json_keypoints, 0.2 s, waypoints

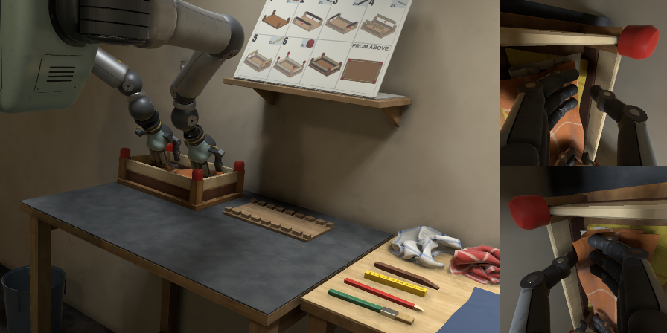R 726 -63 70, 62 -11 -78, -77 13 -63, 14, tips 0 -17 145, 23 15 147, 0 15 147, -23 15 147. L 753 115 71, 62 -9 -78, 77 -12 63, 15, tips 0 17 145, 23 -15 146, 0 -16 147, -23 -15 147. Base. Camera -617 -862 480, 87 44 -24, 47 -88 9
{"right": {"points": [651.9, -50.7, 163.7, 739.0, -65.7, 80.7, 712.7, -61.2, 59.4], "thumb": [0.0, -16.8, 145.1], "index": [23.0, 14.9, 146.5], "middle": [0.0, 15.0, 146.7], "ring": [-23.0, 14.8, 146.8]}, "left": {"points": [678.3, 125.9, 164.1, 766.3, 112.6, 81.8, 739.7, 117.0, 59.9], "thumb": [0.0, 16.9, 145.0], "index": [23.0, -15.1, 146.4], "middle": [0.0, -15.5, 146.7], "ring": [-23.0, -14.8, 146.5]}, "base": [0.0, 0.0, 0.000]}

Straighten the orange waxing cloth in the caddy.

{"right": {"points": [649.5, -49.8, 180.1, 736.0, -64.9, 96.4, 708.6, -60.3, 74.7], "thumb": [0.0, -17.8, 145.4], "index": [23.0, 14.3, 146.9], "middle": [0.0, 15.0, 146.6], "ring": [-23.0, 14.2, 147.1]}, "left": {"points": [674.8, 126.5, 179.5, 762.6, 113.4, 97.0, 736.5, 117.6, 75.5], "thumb": [0.0, 16.2, 145.3], "index": [23.0, -15.3, 146.3], "middle": [0.0, -15.6, 146.6], "ring": [-23.0, -15.2, 146.7]}, "base": [-0.2, -0.5, 0.000]}
